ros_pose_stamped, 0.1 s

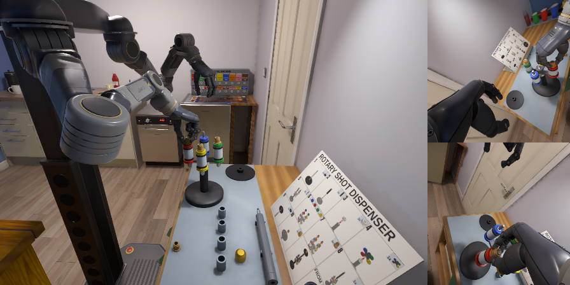R 366 -29 254, 5 -1 -100, 80 59 4, 10, tips 16 30 125, 23 54 125, 6 55 123, -10 43 56, -22 42 51. L 410 202 373, 1 0 -100, -83 56 -1, 44, tips 15 -17 124, 24 -76 125, 6 -76 125, -10 -40 66, -22 -39 59. Base. Camera 485 -734 565, -3 91 -42, 100 4 0
right_pose: {position: {x: 0.3660, y: -0.0294, z: 0.2538}, orientation: {x: 0.450, y: 0.893, z: 0.010, w: 0.025}}
right_gripper: {position: 0.0100}
right_thumb: {thumb_x: 0.0160, thumb_y: 0.0297, thumb_z: 0.1248}
right_index: {index_x: 0.0231, index_y: 0.0544, index_z: 0.1247}
right_middle: {middle_x: 0.0057, middle_y: 0.0552, middle_z: 0.1230}
right_ring: {ring_x: -0.0102, ring_y: 0.0428, ring_z: 0.0559}
right_little: {little_x: -0.0219, little_y: 0.0416, little_z: 0.0508}
left_pose: {position: {x: 0.4101, y: 0.2020, z: 0.3726}, orientation: {x: -0.466, y: 0.885, z: -0.002, w: 0.002}}
left_gripper: {position: 0.0436}
left_thumb: {thumb_x: 0.0152, thumb_y: -0.0174, thumb_z: 0.1243}
left_index: {index_x: 0.0240, index_y: -0.0761, index_z: 0.1254}
left_middle: {middle_x: 0.0059, middle_y: -0.0758, middle_z: 0.1251}
left_ring: {ring_x: -0.0096, ring_y: -0.0399, ring_z: 0.0657}
left_little: {little_x: -0.0216, little_y: -0.0392, little_z: 0.0591}
base: {forward: 0.0000, left: 0.0000, turn_left: 0.000}

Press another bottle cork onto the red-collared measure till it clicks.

right_pose: {position: {x: 0.3666, y: -0.0309, z: 0.2542}, orientation: {x: 0.451, y: 0.892, z: 0.004, w: 0.022}}
right_gripper: {position: 0.0000}
right_thumb: {thumb_x: 0.0171, thumb_y: 0.0491, thumb_z: 0.1186}
right_index: {index_x: 0.0217, index_y: 0.0479, index_z: 0.1224}
right_middle: {middle_x: 0.0056, middle_y: 0.0494, middle_z: 0.1217}
right_ring: {ring_x: -0.0106, ring_y: 0.0423, ring_z: 0.0557}
right_little: {little_x: -0.0212, little_y: 0.0408, little_z: 0.0516}
left_pose: {position: {x: 0.4118, y: 0.2021, z: 0.3728}, orientation: {x: -0.466, y: 0.885, z: -0.002, w: 0.002}}
left_thumb: {thumb_x: 0.0153, thumb_y: -0.0175, thumb_z: 0.1243}
left_index: {index_x: 0.0240, index_y: -0.0762, index_z: 0.1253}
left_middle: {middle_x: 0.0058, middle_y: -0.0759, middle_z: 0.1250}
left_ring: {ring_x: -0.0096, ring_y: -0.0399, ring_z: 0.0659}
left_little: {little_x: -0.0211, little_y: -0.0390, little_z: 0.0583}
base: {forward: 0.0001, left: 0.0001, turn_left: 0.000}
